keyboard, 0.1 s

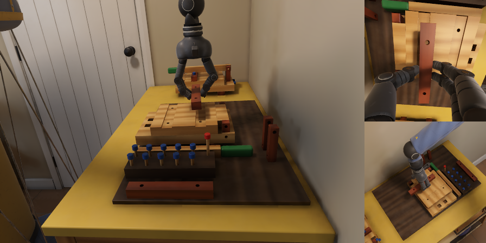R 29 238 784, 0 100 0, -100 0 6, 24, tips 0 -23 176, 15 23 178, -15 24 178. Base. Camera 394, -3 40 92, 100 8 0

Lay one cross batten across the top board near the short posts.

> d2 f4 s11 x15
